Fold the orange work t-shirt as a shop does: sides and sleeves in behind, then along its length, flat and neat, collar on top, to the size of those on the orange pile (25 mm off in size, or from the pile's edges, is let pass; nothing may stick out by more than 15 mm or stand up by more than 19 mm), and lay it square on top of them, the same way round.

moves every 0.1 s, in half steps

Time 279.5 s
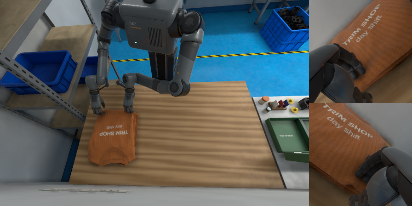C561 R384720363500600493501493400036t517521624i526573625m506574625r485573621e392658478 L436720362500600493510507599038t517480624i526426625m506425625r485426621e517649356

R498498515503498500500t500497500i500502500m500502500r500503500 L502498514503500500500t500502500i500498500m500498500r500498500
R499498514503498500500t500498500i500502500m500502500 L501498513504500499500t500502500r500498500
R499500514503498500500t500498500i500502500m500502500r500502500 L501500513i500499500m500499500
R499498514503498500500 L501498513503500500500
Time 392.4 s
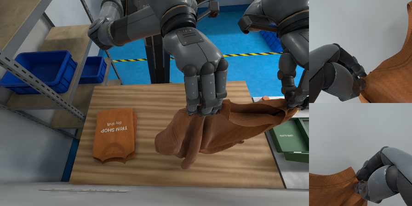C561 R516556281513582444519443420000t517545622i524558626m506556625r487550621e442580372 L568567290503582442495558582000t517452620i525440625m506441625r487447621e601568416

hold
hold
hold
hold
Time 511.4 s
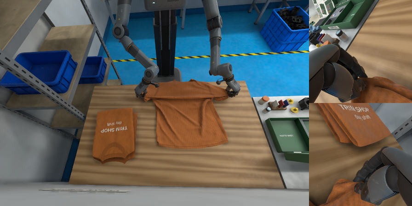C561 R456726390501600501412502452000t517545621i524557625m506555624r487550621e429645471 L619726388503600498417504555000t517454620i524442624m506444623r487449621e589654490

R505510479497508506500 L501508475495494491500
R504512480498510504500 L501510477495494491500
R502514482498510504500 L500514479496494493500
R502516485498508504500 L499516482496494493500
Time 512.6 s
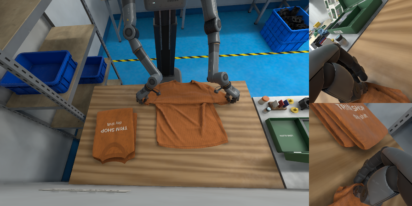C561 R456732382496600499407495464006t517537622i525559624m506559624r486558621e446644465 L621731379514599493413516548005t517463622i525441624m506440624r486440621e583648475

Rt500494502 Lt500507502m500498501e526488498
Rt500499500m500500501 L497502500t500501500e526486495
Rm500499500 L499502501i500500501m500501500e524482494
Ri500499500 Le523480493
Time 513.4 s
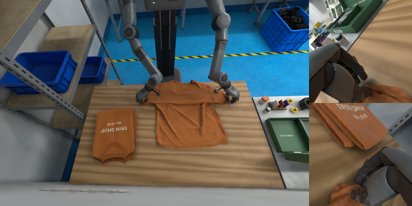C561 R457732382496600499407495464012t517532624i525561625m506561625r486561621e446644465 L621731379514599492413516547011t517467623i525439624m506439625r486439621e592640471

L501500501e514474482
Le511474482
L501500501e508474479
Le504472478
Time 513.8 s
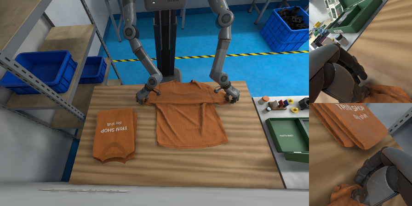C561 R456732382496600498407495464012t517533624i525561625m506561625r486561621e446644465 L621731379514599492413516547011t517467623i525439624m506439625r486439621e595634468

Ri500501500 L501500501t500501500i500499500m500499500r500499500e501472477
R496500498t500494500i501506500m500506500r499506500 L503500500t500507500i501494500m500494500r499494500e498482483
R492500497 L507500496e495494491
R487498495 L512500492t499507500
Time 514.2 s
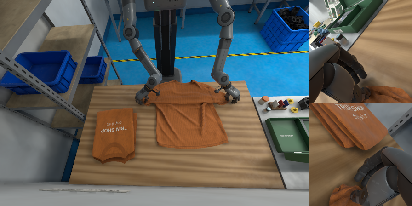C561 R456732382496600498407495464020t517529624i525565625m506565625r486566621e446644465 L622731378514599492413516547020t517472623i525435624m506435625r486435621e594630464

R483498494 L514500492r500498500
R482500492 L514500492
R483502494 L516502491501500499500
R485500495 L516502491
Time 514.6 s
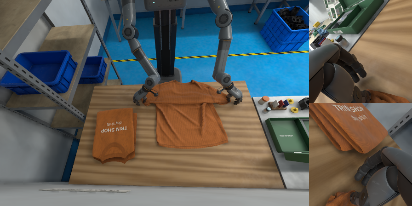C561 R452732380495600499407495464024t517527624i525567625m506567625r486567621e445644465 L625731377513599492413515547026t516476623i525433624m506433625r486433621e591632464

R483500494 L517502492t500499500
R483500494 L517502492t501498500
R485500492 L517502492i500499500m500499500r500499500
R489492497500498500500t500499500i500501500m500501500r500501500e478494496 L514494495500502500500
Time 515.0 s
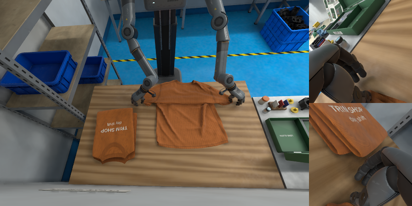C561 R448732379496600499407495464024t517527624i525567625m506567625r486567621e445643465 L629731375514599493413515547027t517476624i525433624m506433625r486432621e585636463

R496476501500494500500t499500500i500501500m500500499r500499500 L510478499500506500500i500498500m500498500r500499500
R498462507501490499500t500498500i500502500m500502500r500502500 L507458502500510500500t500499500i500498500m500498500r500498500
R500454511501486499500t500499500i500501500m500501500r500501500 L504450504500514503500i500499500m500499500r500499500e580446516
R500452511500484497500t500497500i500503500m500503500r500503500 L501450507500516503500t500502500i500498500m500498500r500498500e568450521
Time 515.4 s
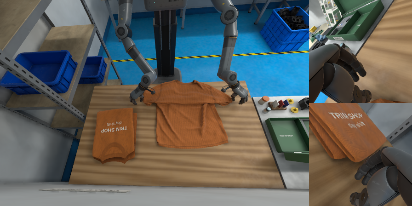C561 R448726380496600499409496458026t517526624i525568625m506568624r486568621e433642466 L630725375513599493416515552027t517475623i526431624m506431625r485431621e600627465

R500456511501480499500t500499500i500501500m500501500r500501500 L500452508501518501500t500501500i500499500m500500499r500499500
R502458511500476500500t500497500i500503500m500503500r500503500 L495454510503522503500t500503500i500497500m500498500r500498500
R507458510500474500500t500499500i500499500m500501500r500501500 L491456508501526504500t500501500i500499500m500499500r500499500
R512458510500472500500t500497500i500503500m500503500r500503500 L487458512501528504500t500503500i500498500m500497500r500498500
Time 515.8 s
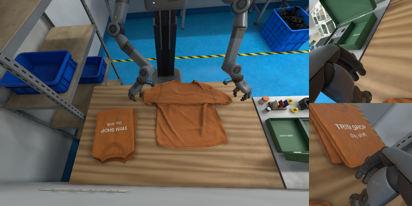C561 R448715382497600498419496442031t517523624i526570625m506571624r485571621e421640469 L629714377510599491427513567031t517477623i526429625m506429625r485429621e612616470

R518458511500470500500t500499500i500501500m500500501r500499500 L481460515503530503500t500501500i500500501m500499500r500499500
R522464512499468501500t500497500i500503500m500502500r500502500 L477466516503532503500t500503500i500498500m500498500r500498500
R526470511499466501500t501500500i500499500m500500499r500500499 L471470516503534503500t500501500i500499500m500499500r500499500
R527474508499468501500t500498500i500502500m500502500r500503500e473480503 L468474516501532501500t500502500i500498500m500498500r500498500
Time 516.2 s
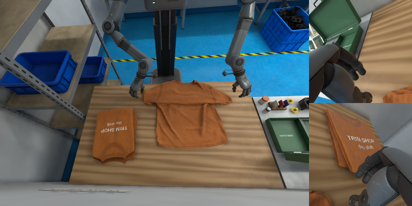C561 R452707385496600496433495426034t516521624i526572625m506572625r485572621e413636472 L625707380507599491442511581035t517479623i526428625m506428625r485427621e619608476

R527478508497468503500m500502500r500502500 L470478514501530501500i500499500
R525484507496470501500 L471486513503528503500e512476513
R524488505497474500500t500499500 L473490512503526503500e508478509
R515492505500482500500 L483494508501518501500
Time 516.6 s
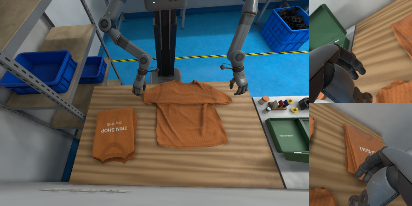C561 R458703386496600493452492413037t517520624i526574625m506574624r485574621e408633473 L618702383504600492462509592037t517480623i526427625m506426625r485426621e622602479

R507496502 L493498504500508500500
hold
hold
Lt500499500i500501500r500501500
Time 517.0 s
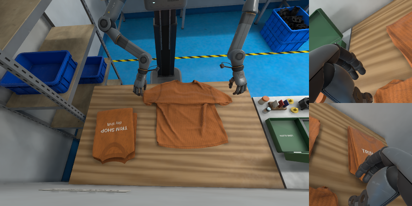C561 R460702386496600493457492410038t517520624i526574625m506574624r485574621e408633473 L616702383503600492467509594037t517480623i526427625m506426625r485426621e623602480

L493504507501502501500m500501500
L484510512t500498500i500502500m500502500r500502500
L478514515501504501500t500496500i500503500m500501500
L472516517504506502500t500498500i500502500m500502500r500502500
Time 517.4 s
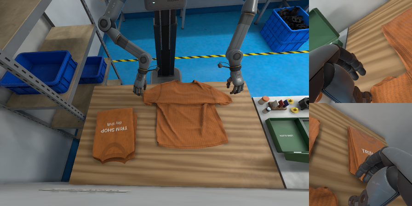C561 R460702386496600493457492410038t517520624i526574625m506574624r485574621e408633473 L612704386502600493470507595032t517477623i526429625m506427624r485428621e623603480

L470518517504506502500t500496500i500503500
L468522518503506500500t501492498i500505499m500503499r500502500
L468524521503506500500t500499500i500501500m500501500
L466526523504506502500t500496499i500503499m500502500r500502500
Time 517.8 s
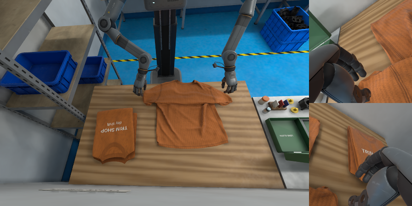C561 R460702386496600493457492410038t517520624i526574625m506574624r485574621e408633473 L606709390501600495473505596024t517472623i525433624m506430624r485429621e622605480

L465528521504506502500t499503501i500499500
L464530522504506502500t500499500i500501500m500501500r500502500
L464530522504506502500t501492498i500505499m500502499e493512493
L465530521504506502500t500501500i500499500m500500501r500502500
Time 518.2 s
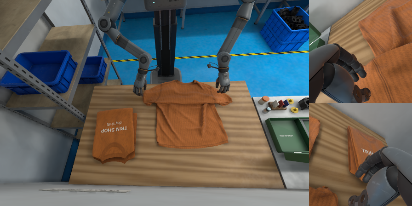C561 R460702386496600493457492410038t517520624i526574625m506574624r485574621e408633473 L597716395500600499478501598019t517469622i525435624m506432624r486432621e621609480

L465530521504504502500t500496500i500501500m500502500
L468532521503504500500t499504502i500499501m500501501r500502500
L469532520503504500500t500499500m500501499
L471532519503504500500t501493498i500505499m500503499
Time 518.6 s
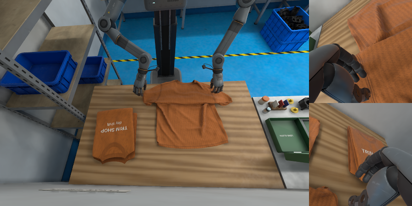C561 R460702386496600493457492410038t517520624i526574625m506574624r485574621e408633473 L590723399500600501482499598020t517470623i525434625m506433624r486434621e619613479

L474530516503504500500t500501500i500501500m500502500
L477528516r500501500
L480524513501502501500t499502501i500499501m500499501
L483520511t500502500i500499500m500501500
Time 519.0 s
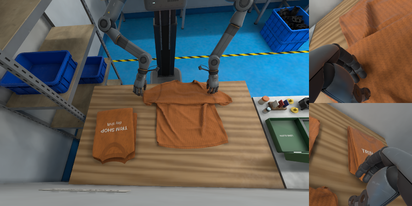C561 R460702386496600493457492410038t517520624i526574625m506574624r485574621e408633473 L586729402500600503483497599019t517471623i525436625m506434625r486435621e617618478

L490512507501500501500t500501500m500501500
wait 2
L500500500
hold
L500504500
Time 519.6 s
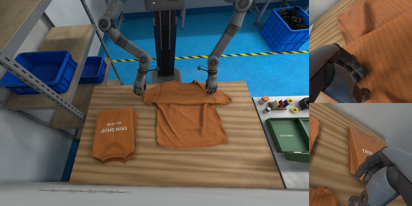C561 R460702386496600493457492410038t517520624i526574625m506574624r485574621e408633473 L584730403499600503483496599019t517471623i525435624m506435625r486435621e617619478

L497506500501502499500
L497506500
L497506500
L499508501
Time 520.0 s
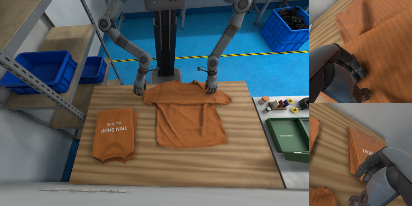C561 R460702386496600493457492410038t517520624i526574625m506574624r485574621e408633473 L584732403500600504484496599019t517471623i525435624m506435625r486435621e616620478

L500508500
L500500500
Li500499501
Lm500499501
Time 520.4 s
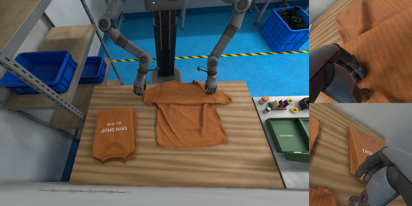C561 R460702386496600493457492410038t517520624i526574625m506574624r485574621e408633473 L584732403500600504484496599019t517471623i525435624m506436624r486435621e616621478

Lm500499500
L501500501
hold
Li500499500
hold
L501502507
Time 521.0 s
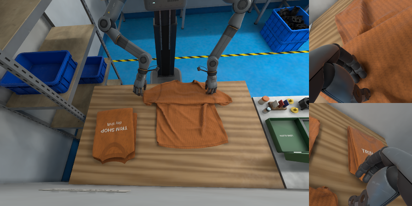C561 R460702386496600493457492410038t517520624i526574625m506574624r485574621e408633473 L584732403500600504484496599020t517471623i525435625m506435624r486435621e616620478

L503502519497498500500i500499500
L505502526
L505502526500500500500
L505502523
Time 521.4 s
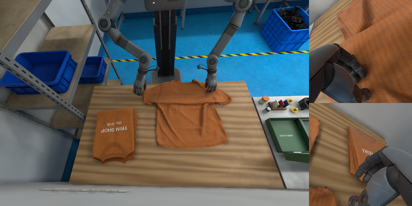C561 R460702386496600493457492410038t517520624i526574625m506574624r485574621e408633473 L585732408500600503483497599020t517471623i525434625m506435624r486435621e618621481

L502502523
L502502523
L503502524i500501500
L503502524
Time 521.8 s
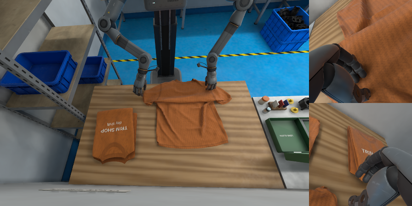C561 R460702386496600493457492410038t517520624i526574625m506574624r485574621e408633473 L585732412500600503484497599020t517471623i525434625m506435624r486435621e620620484

L503502524
L505502526m500501501
L505502523
L502502517
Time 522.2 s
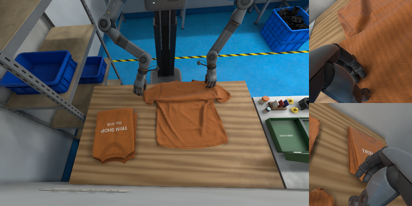C561 R460702386496600493457492410038t517520624i526574625m506574624r485574621e408633473 L586732417500600503484497599020t517471623i525435625m506435625r486435621e622619487

Li500501500
hold
hold
Lm500499499
Li500501499
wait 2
Lt500499500r500503500
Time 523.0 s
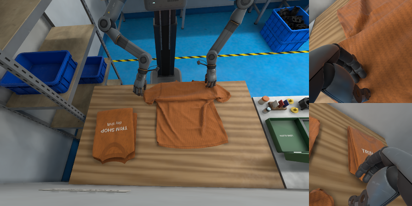C561 R460702386496600493457492410038t517520624i526574625m506574624r485574621e408633473 L586732418500600503484497599020t517471623i525436624m506435624r486435621e622619488

Lt500495499i500502500m500501500r500505500
Lt501490498i500505499m500502500
Lt501489497i500506499m500503499
Lt501493498r500502500
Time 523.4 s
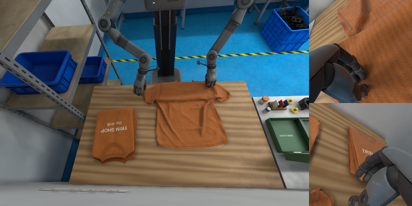C561 R460702386496600493457492410038t517520624i526574625m506574624r485574621e408633473 L586732418500600503484497599006t518462621i525440623m506437623r486440621e622619488

Lt500499500i500502500m500502500r500502500
Lt500503502i500499501m500500501
Lt499504502r500502500
Lr500502500
Lm500501500r500502500
Lt500502500r500502500
hold
R497500500500498500500t500502500i500499500r500499500 L500496500
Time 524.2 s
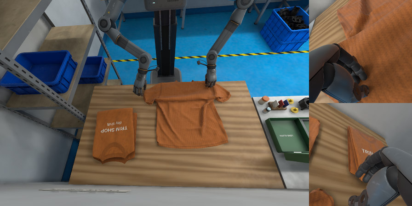C561 R460702386496600493457492410038t517520624i526574625m506574624r485574621e408633473 L586732418500600503484497599009t517465623i525440624m506439624r487444621e622619488

R486500499500496500500t500506499i500497499m500499499 L500486500497500500500t500503501i500497501m500499501r500497500
R475500499499492499500t500501500i500499500m500500501r500498500 L501476501496500501500t500505501i500495501m500496501r499492500
R469500499497490500500t501506499i500497500m500498500r500498500 L501468501t500506501i501495501m500495501r499491500
R466500499499488501500t500499500i500500501m500500501r500499500 L501466499497500500500t500505500i500496500m500496500r499492500
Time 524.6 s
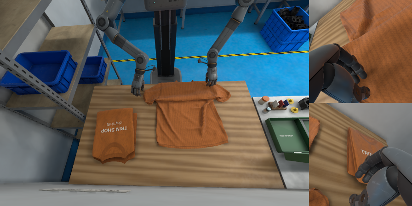C561 R456702386497600492461491408034t517523623i526572624m506574625r485573621e404631475 L586729418499600501484499599016t517469623i525437625m506436625r486439621e624616490

R465500497499486501500t500501500i500499500m500499500r500498500 L502466496
R459500497497486500500t501510498i500494499m500496499r500496500 L505466493t500503500i500498500m500498500r500497500
R456500497497486500500t500501501i500497500m500496500r500497500 L503464489500498500500i500498500
R456500497497484500500t500505499i500496499m500497499r500496500 L505464485500496500500t500502500i500498500m500498500r500498500e503472489
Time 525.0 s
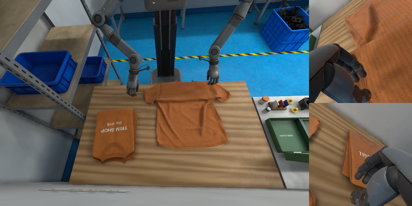C561 R447702385497599490472489405023t518530622i525567624m506570624r485569621e398628479 L587720417500600500483500599024t517474623i525433625m506433625r486432621e626611490

R456502497496484501500t499496501i500501500m500499500r500499500e474474516 L507464478500496500500i500498500e502472487
R453502497496484501500t500501500i500497500m500495500r500497500 L508466473501496499500t500502500i500498500m500498500r500498500
R455500495497484500500t501507499i500496500m500498500 L508466468501494499500
R455502495497484500500t500499500i500501500m500500501r500499500 L510468464500494500500t500503500i500498500m500498500r500498500
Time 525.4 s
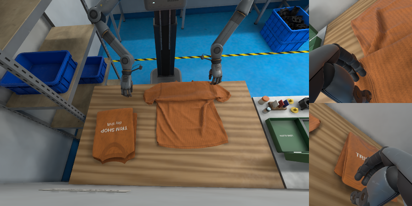C561 R437702384498599487484487402020t517530623i525565624m506566624r486566621e393622482 L589712411500600500479499598028t517476623i526431625m506431625r485430621e626606488

R456506494494484500500t500501500i500497500m500497500r500497500 L510470461500492500500t500502500
R458512495494486500500t500506499i500496499m500497499r500496500 L510472458500492500500t500503500i500497500m500498500r500498500
R462514497494486500500t500498501i500500501m500499500r500499500 L509476457500492500500i500498500
R462516497494486500500t500501501i500497500m500496500r500497500 L510478455500492500500t500502500i500498500m500498500r500498500
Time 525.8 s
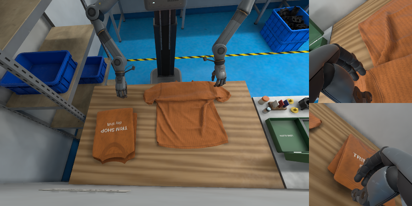C561 R429704383499599483494483402014t517533622i525562624m506564624r486563621e390621486 L591707403499600500474499597033t517478623i526428625m506429625r485428621e625604484

R466518496497488500500t499500501i500497501 L512482457499492499500
R471516494497490500500t500503500m500495500r500496500 L509486459499492499500t500502500i500498500m500498500r500498500
R475514496496490498500t501509497i500495498m500498499r500498500 L509488462500494500500
R482510498496492498500t500501500i500499500m500499500 L507492472500496500500
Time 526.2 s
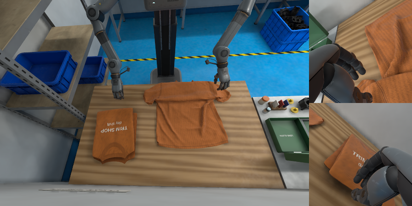C561 R421708382501598480504480402008t517535623i525559624m506560624r486560621e390623489 L593703393499600500468500595037t517480623i526426625m506426625r485426621e623604480

R489506500t500503499i500497499m500499499 L503496486
Rt501510497i499493498m500497499
Rt502519493i499488496m500494498
R503498500t501514495i499492497m500496499
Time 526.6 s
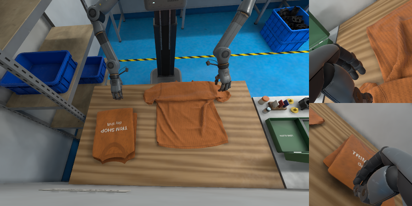C561 R419708382502598479506479402000t518543620i524554623m506557623r486560621e390624489 L594702391499600500467500594038t517481623i526426625m506426625r485426621e622604479

Rt499491503i500505502m500502502
R500500500m500504502
R500506497
R503514494501502501500
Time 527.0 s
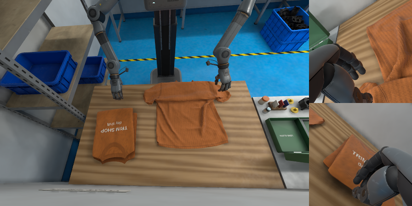C561 R420709382502598479506479402006t517536623i524558625m506559624r486560621e390625489 L594702391499600500467500594038t517481623i526426625m506426625r485426621e622604479

R506520492i500501500
R506524489
R505528487500502500500
R505530487499504501500
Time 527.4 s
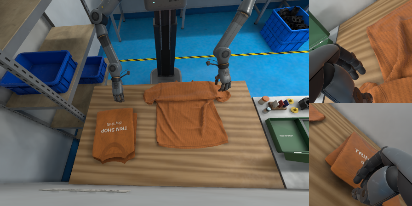C561 R421714379501598480504480402008t517535623i525559625m506559625r486560621e394629487 L594702391499600500467500594038t517481623i526426625m506426625r485426621e622604479

R506530489
R506532489500504500500
R505532487
R503530489500504500500
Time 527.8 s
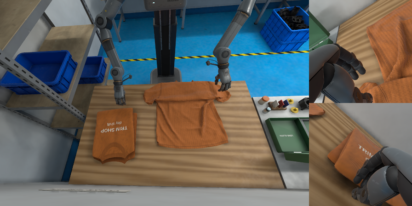C561 R422721377500598480502480402008t517535623i525559625m506559625r486560621e400636485 L594702391500600500467500594038t517481623i526426625m506426625r485426621e622604479

R503528489
R503526492500502500500
R502522493499504501500
R502518493
